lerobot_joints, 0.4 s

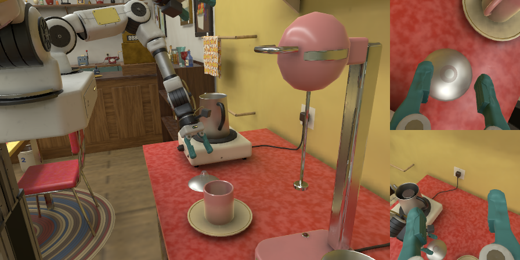R joints 91 61 118 146 62 -32 57, 431 -69 1384, 83 44 -35, 54 -79 29, 72. L joints 26 73 31 104 -117 -9 -150, 454 39 969, 20 -58 -79, -94 -33 1, 49. Torso joints 889. Camera 240 -761 1326, 23 92 -32, 97 -26 -5
{"right_j1.pos": 91.2, "right_j2.pos": 61.4, "right_j3.pos": 118.4, "right_j4.pos": 146.3, "right_j5.pos": 61.6, "right_j6.pos": -31.7, "right_j7.pos": 56.8, "right_grip.pos": 100, "left_j1.pos": 26.3, "left_j2.pos": 72.9, "left_j3.pos": 31.4, "left_j4.pos": 103.9, "left_j5.pos": -117.3, "left_j6.pos": -9.0, "left_j7.pos": -149.6, "left_grip.pos": 68, "t1.pos": 888.9}

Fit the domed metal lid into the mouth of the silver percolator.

{"right_j1.pos": 91.2, "right_j2.pos": 61.5, "right_j3.pos": 118.4, "right_j4.pos": 146.3, "right_j5.pos": 61.6, "right_j6.pos": -31.7, "right_j7.pos": 56.8, "right_grip.pos": 100, "left_j1.pos": 27.2, "left_j2.pos": 79.4, "left_j3.pos": 32.3, "left_j4.pos": 100.0, "left_j5.pos": -118.0, "left_j6.pos": -7.0, "left_j7.pos": -153.0, "left_grip.pos": 68, "t1.pos": 889.0}
